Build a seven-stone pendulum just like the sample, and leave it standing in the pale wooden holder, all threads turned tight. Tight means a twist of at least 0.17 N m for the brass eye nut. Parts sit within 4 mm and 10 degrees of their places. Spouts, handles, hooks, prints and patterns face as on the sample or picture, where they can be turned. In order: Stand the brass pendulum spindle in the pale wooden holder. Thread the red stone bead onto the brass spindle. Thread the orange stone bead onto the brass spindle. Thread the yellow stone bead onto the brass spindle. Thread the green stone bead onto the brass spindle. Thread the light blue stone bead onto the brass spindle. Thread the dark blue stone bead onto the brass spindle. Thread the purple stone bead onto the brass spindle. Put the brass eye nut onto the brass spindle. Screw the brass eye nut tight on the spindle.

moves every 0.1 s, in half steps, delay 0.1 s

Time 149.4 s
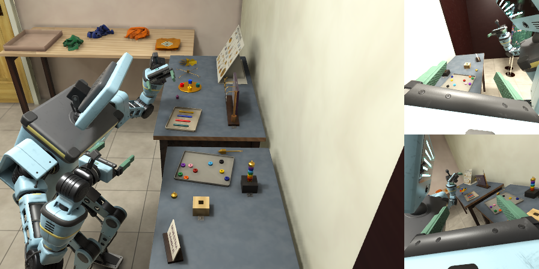C534 R426676487540506591590513459110e372741422 L450677613520508402409538485110e414745678

hold
R500496500 L500496500
R498486500e492482496 L498486500e498486502
R498474500e484466493 L498474502e496474502
R498462500e484454493 L498462502e496462502
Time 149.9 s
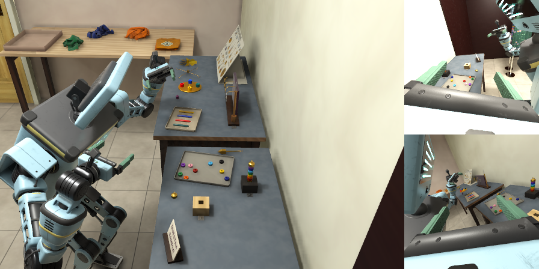C534 R426674487540506591590513459110e371740422 L450675613520508402409538485110e414744679

R500454502e488448495 L500454500e498454504
R500444502500500498500e492440494 L500446500500500498500e500446506
R498446500e494444496 L500448500e500448506
R498454498e494450498 L500454500e500454504
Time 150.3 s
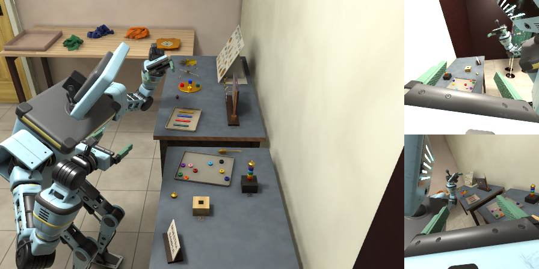C534 R425663487540506591590513459110e369728420 L450664613520508402409539485110e413734680

R500462500e494456500 L500460500e498462502
R500462500e494456500 L500460500e498462502
R500462500e494458502 L500462500e498462500
R500460500e494456502 L500460500e496462500
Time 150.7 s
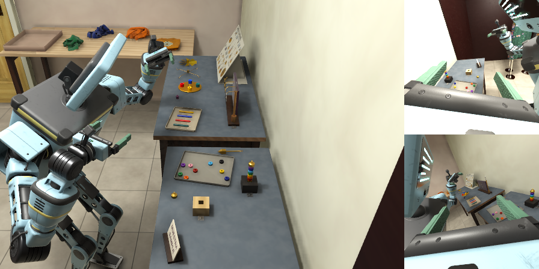C534 R425655487540506591590512459110e367718420 L450656613520507402409539485110e413724680

R500456500e494450502 L500456500e496458502
R500456500e492450500 L498456500e496458502
R498460500e490454501 L498460500e496460500
R498458500e490452501 L500458500e496460500
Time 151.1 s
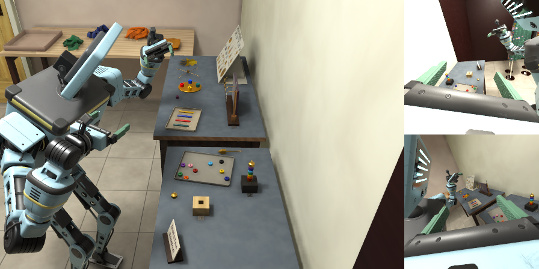C534 R425644487540506591590512459110e366708420 L450646613520507402409539485110e413714681

R500458500e490450503 L502458500e494458500
R502460500e488452503 L502460500e492458500
R504468500e484456505 L502468500e490464497
R504482498e482466505 L502480498500500502500e488474495
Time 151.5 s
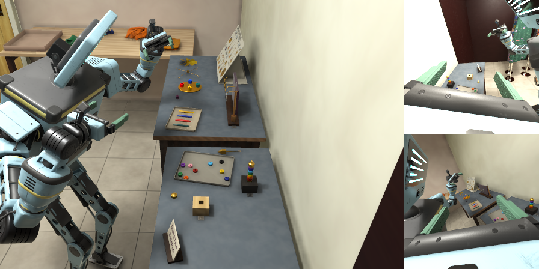C534 R425635487540506591590512459110e363698421 L450637613520507402409539485110e412705681

R504496498500500502500e486484503 L504494498e492488498
hold
L502502500
R498496500
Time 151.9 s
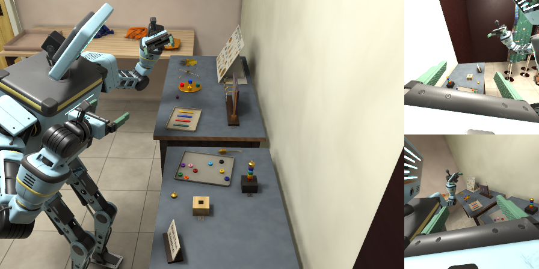C534 R426635487540506591590514459110e360694422 L451636613520508402409538485110e410702680

hold
hold
B506500500
B519500500
B535500500
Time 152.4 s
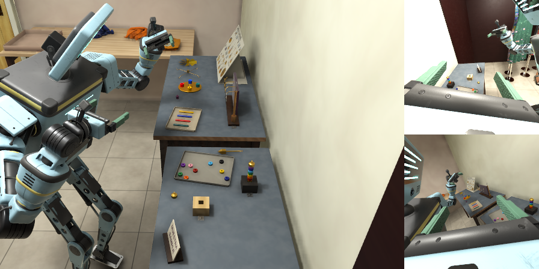C534 R426634487540506591590513459110e361694421 L451636613520508402409538485110e411702680

L512502495 B547499500
B552499500
B549500500
B539500500
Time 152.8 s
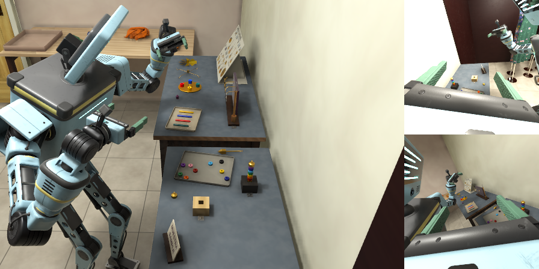C534 R444635480540506591590514459110e378693414 L468636606520508402409538485110e428702673

B524500500
hold
hold
hold
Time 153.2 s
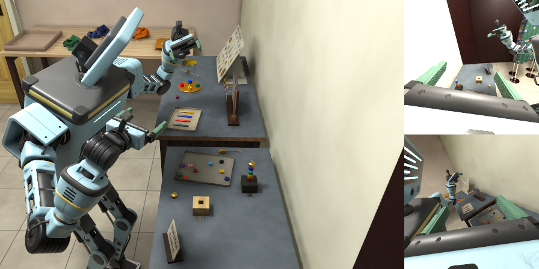C534 R456635475540506591590514459110e389693410 L480636601520508402409538485110e439702669

hold
hold
hold
hold
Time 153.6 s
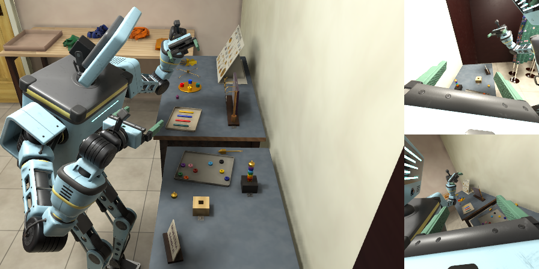C534 R454635476540506591590513459110e388693410 L478636602520508402409538485110e438702669

hold
hold
hold
hold
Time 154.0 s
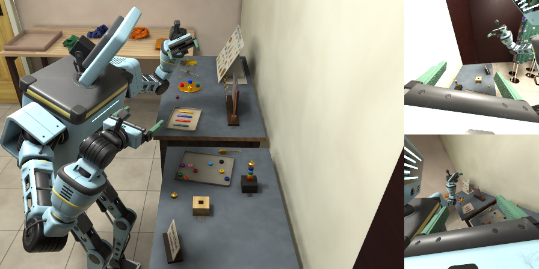C534 R454634476540506591590513459110e389693410 L478636602520508402409538485110e438702669

L502498500
L506494498500498496500
L514490495498496494500
L521484491499494490500e497484510
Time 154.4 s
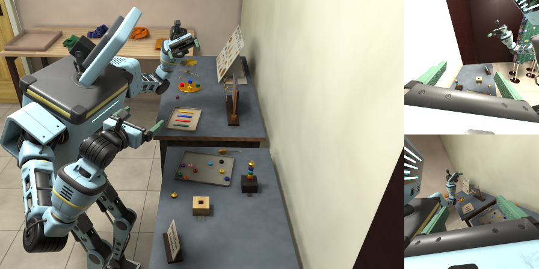C534 R454634476540506591590513459110e389693410 L479635602520507402409539484110e439701669

L529480490499494488500e497476514
L535478488497492484500e499474512
L543474486497488482500e501470512
L549472485497486478500e501464514
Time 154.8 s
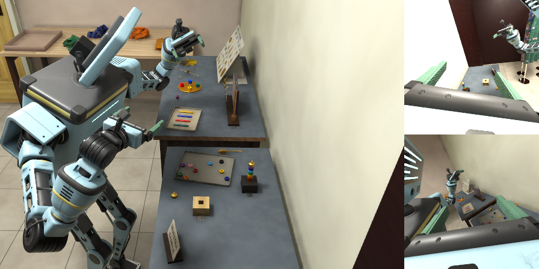C534 R454634476540506591590513459110e389693410 L485631599525504403414547479110e438697671

L555470483499484474500e501458514
L561470483502482472500e501454514
L565468484502480468500e501450514
L569472482504478464500e503448512
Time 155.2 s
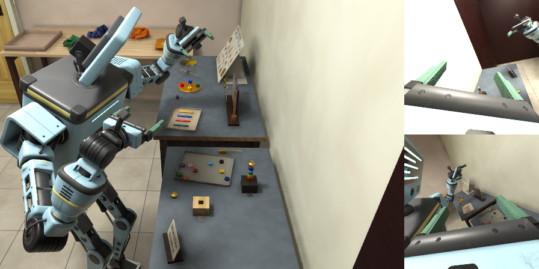C534 R454634476540506591590513459110e388693410 L497625596536498407427562470110e439687674

L571470482506476460500e508444508
L573470482508474458500e508440506
L573474480512472455500e510436503
L571476480515470451500e510434501
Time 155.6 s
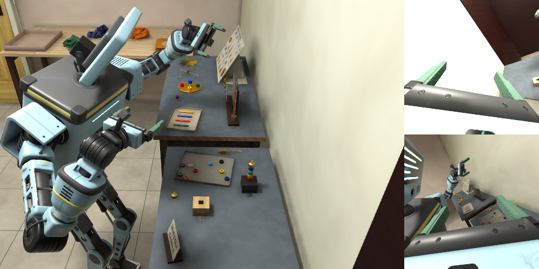C534 R454634476540506591590513459110e389693410 L512619592550490414454581464110e440675677

L569478482517470449500
L563478481521472447500
L557480479523472445500
L553482479525472443500
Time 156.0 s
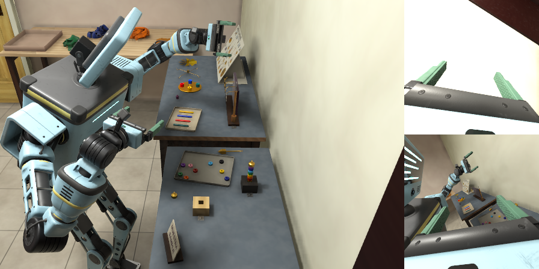C534 R454634476540506591590513459110e389693410 L527614587561479423495595470110e443660676

L545484476527472441500
L535486476527474441500
L525486475527476441500
L520490471527478441500
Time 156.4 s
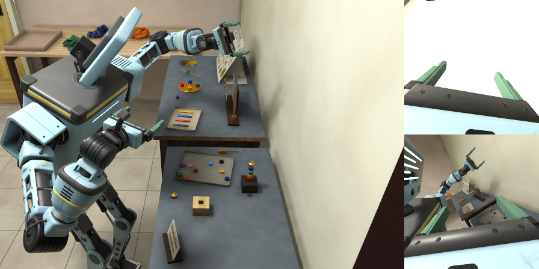C534 R454634476540506591590513459110e389693410 L537610582563466430541591493110e446646671

L512492469525480441500e520444465
L502496466525484441500e518444463
L494498464525486443500e518450461
L488502465523488447500e518456461
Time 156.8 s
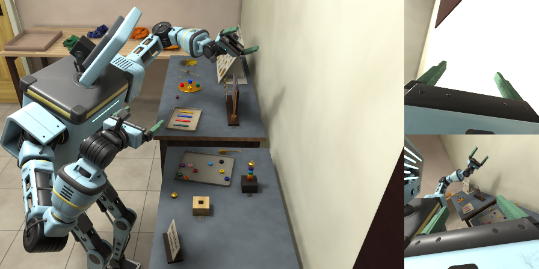C534 R454634476540506591590513459110e389693410 L539609575555453431576563518110e450633664

R500500500 L484504467521490449500e516462463
L482504469517494453500e516464461
L480508469514496457500e516470463
L478508471514496461500e514474467
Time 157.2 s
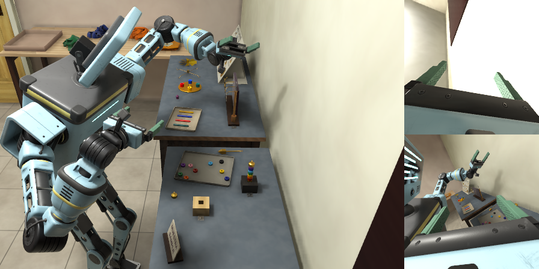C534 R454635476540506591590513459110e389693410 L536610568540446426591526531110e454625655

L477510475512498465500e512478469
L479510479510500468500e512482471
L481510483507500474500e509484474
L483506487505500478500e507488480
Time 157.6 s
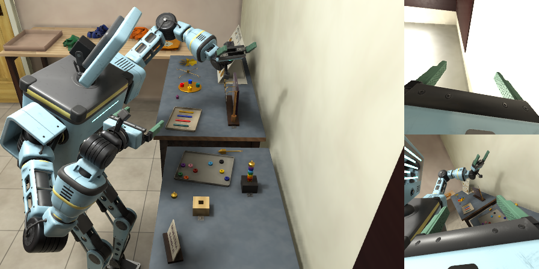C534 R454635476540506591590513459110e389694410 L531612562526444421594497534110e457620648

L487508489503500484500e507492484
L492504494503500488500e505494488
L496502496e502496492
L498502498
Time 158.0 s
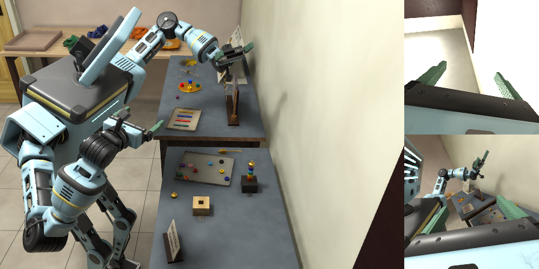C534 R454634476540506591590513459110e389693410 L528613560519443420593484533110e458618645

hold
hold
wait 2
L500500502500500498500
L495498510500502496500
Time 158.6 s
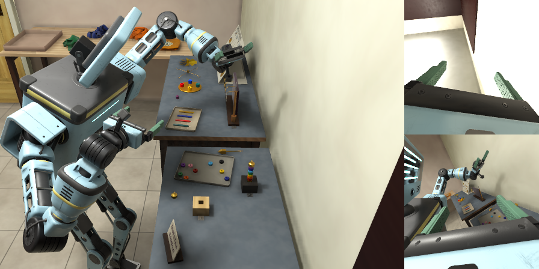C534 R454634476540506591590513459110e389693410 L528613560518443420593483533110e458617645

L489496517502502494500
L483496527504502492500
L478496535505502490500
L474498543505502488500e476516539
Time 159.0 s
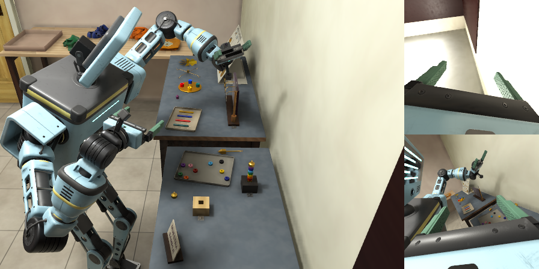C534 R454634476540506591590513459110e389693410 L526613563515444418592479532110e456618647

L467502548507504484500e473522547
L463508554509504482500e469526548
L459512556509504482500e467530548
L457524554509506482500e469540550
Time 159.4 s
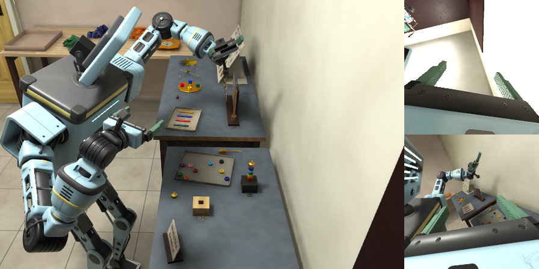C534 R454634476540506591590513459110e389693410 L519613574507447415590467528110e450622657

L451530551509508480500e469546550
L451542547511510483500e469552548
L452552539513510483500e474560545
L450558531513510481500e478566541
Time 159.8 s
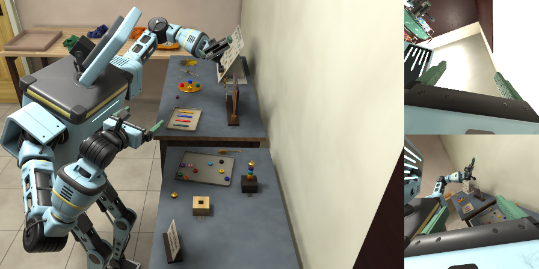C534 R454635476540506591590513459110e389693410 L509620585496453412586454521110e443632668

L451566523515512481500e482572535
L453572511515514481500e493576526
L458576500515516481500e501578518
L460578490517516479500e507574510
